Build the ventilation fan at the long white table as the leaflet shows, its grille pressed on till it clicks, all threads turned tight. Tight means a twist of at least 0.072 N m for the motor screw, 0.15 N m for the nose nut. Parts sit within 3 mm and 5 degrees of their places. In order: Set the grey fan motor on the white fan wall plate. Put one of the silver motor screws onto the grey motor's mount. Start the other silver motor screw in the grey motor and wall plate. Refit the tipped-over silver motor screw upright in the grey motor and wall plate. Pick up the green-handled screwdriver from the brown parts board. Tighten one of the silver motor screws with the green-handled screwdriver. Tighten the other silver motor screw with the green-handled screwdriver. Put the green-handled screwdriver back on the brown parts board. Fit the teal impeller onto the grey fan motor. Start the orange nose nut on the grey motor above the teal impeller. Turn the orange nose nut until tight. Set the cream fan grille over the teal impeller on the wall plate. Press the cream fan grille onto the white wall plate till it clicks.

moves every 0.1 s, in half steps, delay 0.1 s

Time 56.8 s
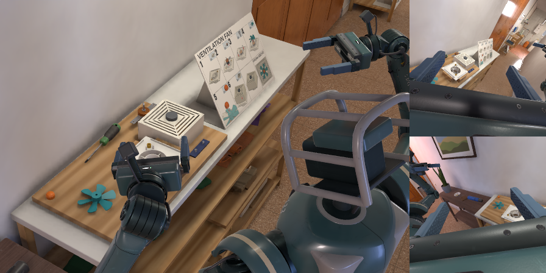C539 R578669536403512477477501597110e665730545 L486672451499513599598482503110e461735388

B547468518
B550466519
B553464521
B555463521
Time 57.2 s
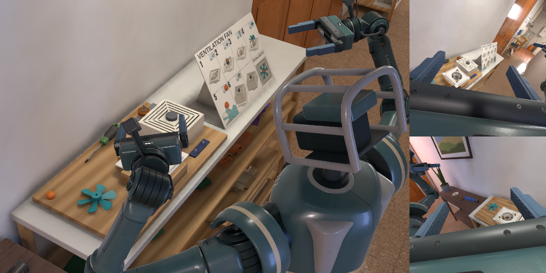C539 R572669559405512472472501596110e658730572 L484672469494513599598482508110e462735405

B556463521
B555464521
B553465521
B550467520
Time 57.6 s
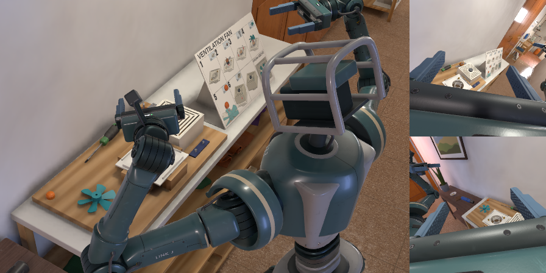C539 R561669588407512466466501594110e644730611 L479672492487513598597482515110e462735429

B546469518
B540473515
B534477513
R500498497 B527481511
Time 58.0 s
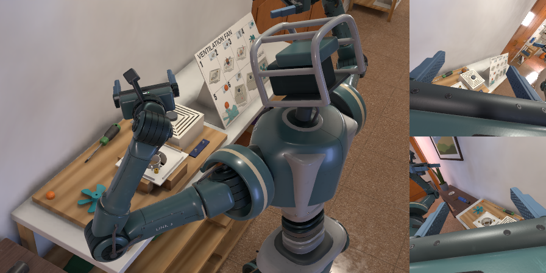C539 R552669607408512462461501592110e636730630 L475672508483513598597482519110e461735442

B520486508
B512491504
hold
hold
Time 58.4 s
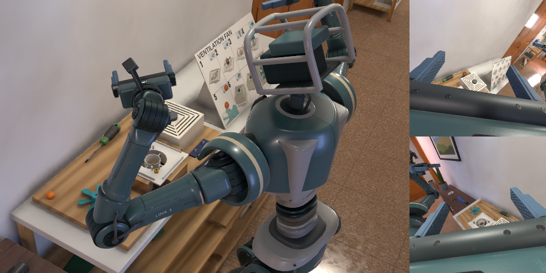C539 R547669618409512459459501591110e631730642 L473672516481513597596482521110e460735450

hold
hold
hold
hold
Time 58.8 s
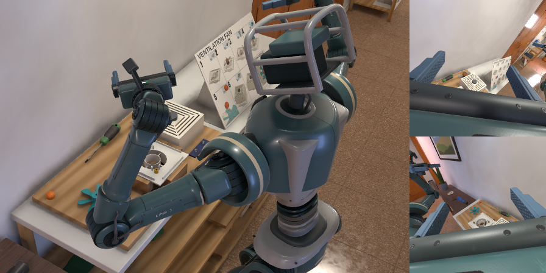C539 R548669617409512459459501591110e631730642 L473672516481513597596482521110e461735450

L500500500
L498502504497500500500
L497506510494498499500
L496508515493498500500e500490497
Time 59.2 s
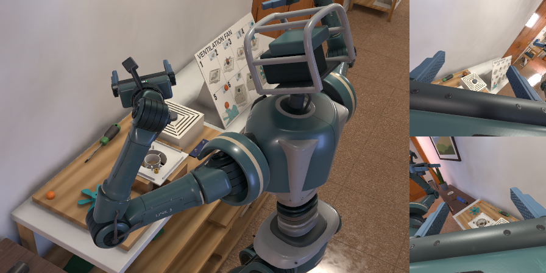C539 R547669617409512459459501591110e631730642 L473673517480515597596482522110e461734449

L494510519490496500500e497488500
L491514522489496498500e497488500
L490520523486494498500e503482490
L486524525484494499500e504480489
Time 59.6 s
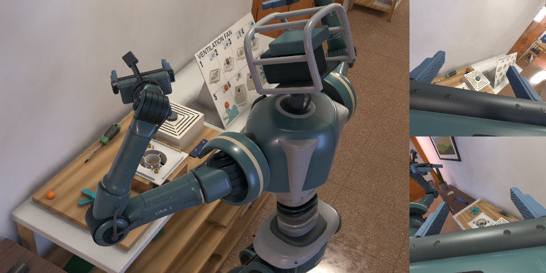C539 R547669617409512459459501591110e631730642 L471675521478521595595483525110e460732449

L485526526482492499500e503476490
L480532527480492497500e504478489
L476536525479490496500e506476485
L472542523478488497500e506478485
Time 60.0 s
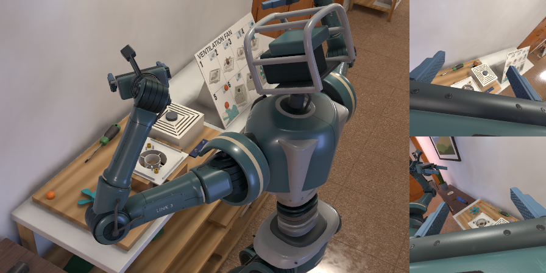C539 R547669617409512459459501591110e631730642 L467682527473536589593486534110e462727446

L470546520478486497500e508476481
L466550515476486495500e508480481
Re500500500 L463556510478484494500e513482480
Re498500501 L460560503477482492500e515482476
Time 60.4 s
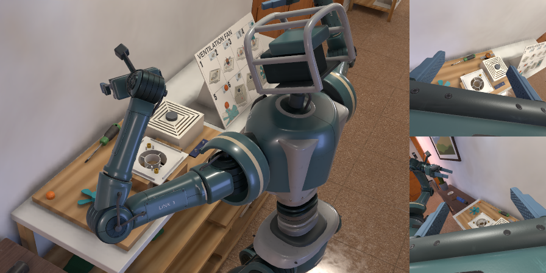C539 R548669617409512459459501591110e631730642 L461691530466550580589490544110e463723443

L458564497477482492500e519484476
L456564491477480492500e517486480
L455568484476480491500e519488476
L458572477477480490500e519492476
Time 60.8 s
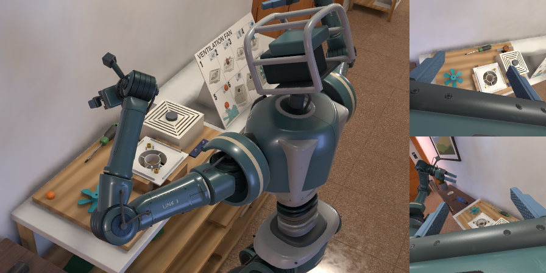C539 R547669617409512459459501591110e631730642 L452705529460564565582494557110e466720438

L458574471479480488500e520498477
L460576467482480489500e519502478
L465574464482480489500e522504479
L471572462483482488500e519502478
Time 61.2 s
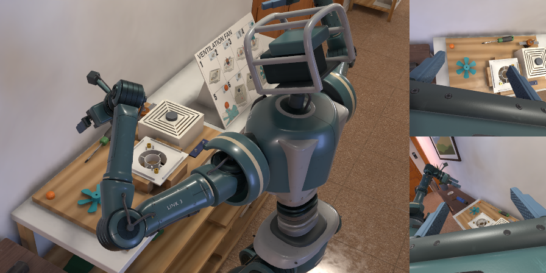C539 R547669617409512459459501591110e631730642 L444720523457576549572496569110e470719433

L474570459483482488500
L477570460485482486500
L483568460486484488500e517508482
L487562462489486488500e517508482
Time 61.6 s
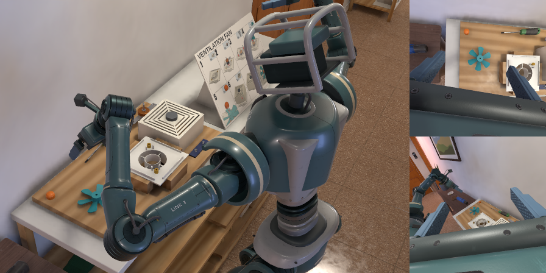C539 R547669617409512459459501591110e631730642 L439735514459585534563499578110e475720429

L491558464490488487500
L494552469492490489500
L498550471492492489500
L500542477493492490500
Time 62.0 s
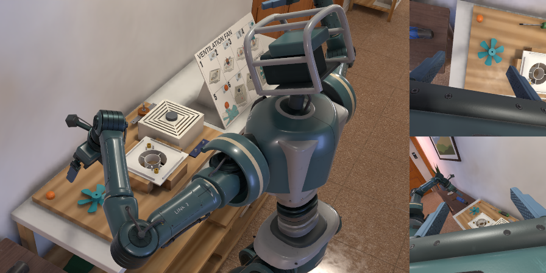C539 R547669617409512459459501591110e631730642 L437747507464590525556499583110e478721425

L501534482494494492500
L501528484495494494500
L502522489
L501514492499498498500
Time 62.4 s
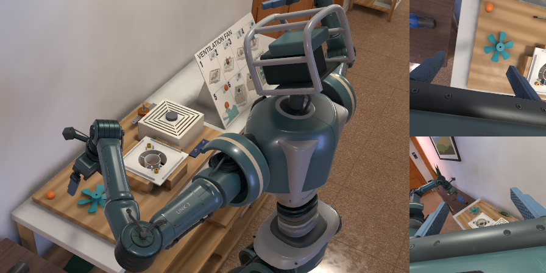C539 R547669617409512459459501591110e631730642 L437754503468593520552499585110e480720423

Le498510501
L500502500
L498500501500500500500
L500500500
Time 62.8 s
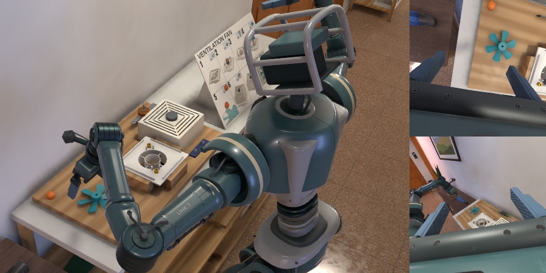C539 R547669617409512459459501591110e631730642 L438756502469593519552500586110e481721423

hold
B500500505
B500500519
B500500534
B500500542
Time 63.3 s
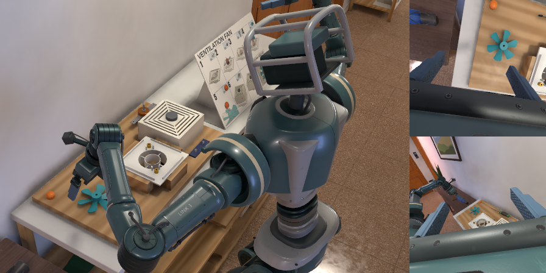C539 R546669617410512458457501590110e628730643 L438755500468593519550500587110e483721421

B500500536
B500500519
L501500502
hold
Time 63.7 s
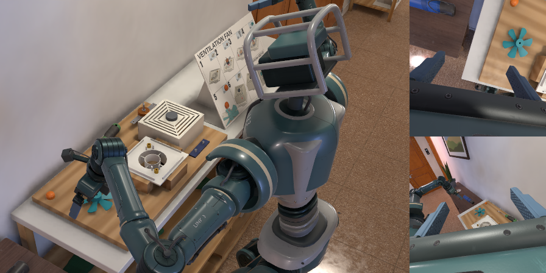C539 R536669613415512449449501586110e616730648 L440755486467593516541499591110e493721412

hold
hold
R483522503498500497500
R465548507498502492500
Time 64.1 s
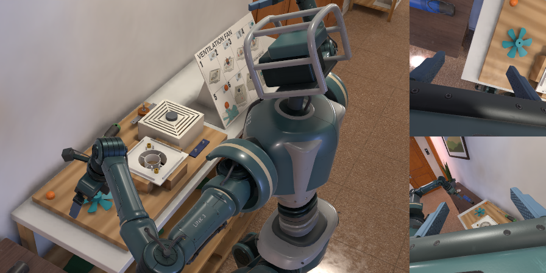C539 R536669613415512449449501586110e616730648 L440755487467593516542500591110e493721413

R448574510492504479500
R438590513487508466500
R435598515482514450500
R435600515480520442460
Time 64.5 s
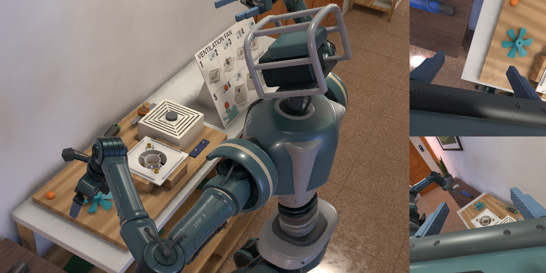C539 R526683615415521451453512587110e616733647 L440755487467593516542500591110e493721413

R436600517478524439460
R438600517479528440460
R438600517482534441466
R438598517486536444500
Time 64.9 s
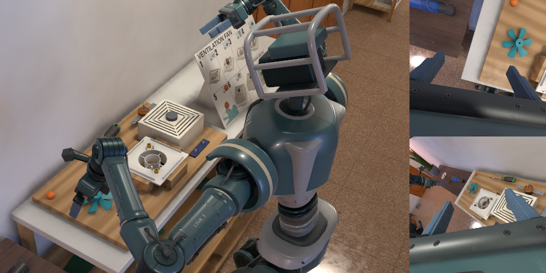C539 R512704619424549459479541588088e606731649 L440755487467593516541500591110e493721413

R438598517487540445500
R438598517488542447500
R439598519490546448500
R439596519494548450500
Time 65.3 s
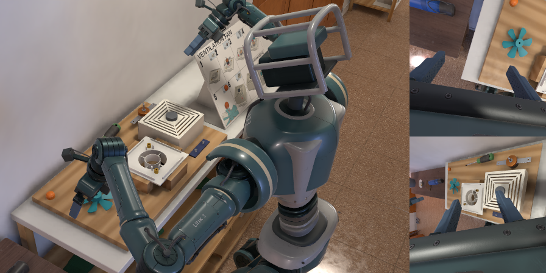C539 R499724622439574471522551583063e592729649 L440755487467593516541500591110e492721413

R441594518498552453500
R441594518499552454500
R442594520503554457500
R440594521506556459500
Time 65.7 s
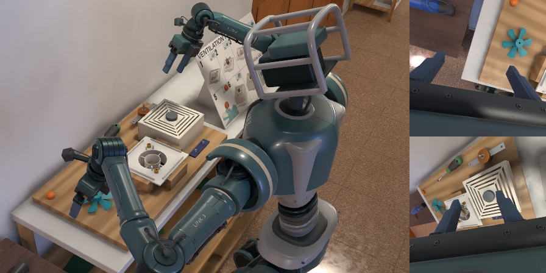C539 R486744626461591487566538566063e574728645 L440755487467593516541500591110e492721413

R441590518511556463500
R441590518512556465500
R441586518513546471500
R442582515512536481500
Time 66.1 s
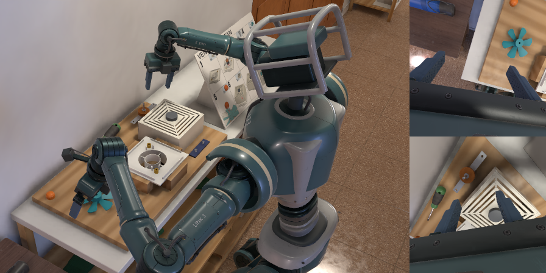C539 R472766630490599504595508530063e549728631 L440755487467593515541500591110e492721413

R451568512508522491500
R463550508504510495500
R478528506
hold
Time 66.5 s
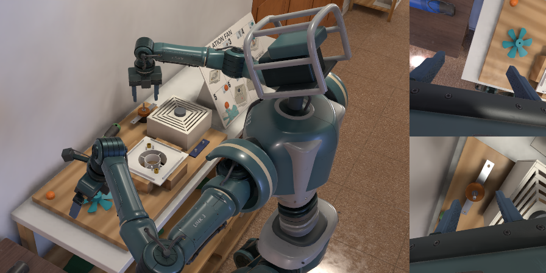C539 R463779633499599510599499516063e538729619 L440755487467593516541500591110e493721413

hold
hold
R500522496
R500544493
